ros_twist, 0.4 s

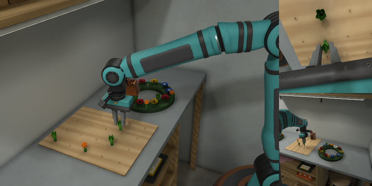R 618 307 69, 0 0 -100, 96 29 0, 20. Camera 36 915 692, 53 -68 -51, -80 -60 -4

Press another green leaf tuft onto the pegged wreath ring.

twist: {linear: {x: 0.007, y: -0.177, z: 0.103}, angular: {x: 0.00, y: 0.00, z: -0.13}}
gripper: {position: 0.000}
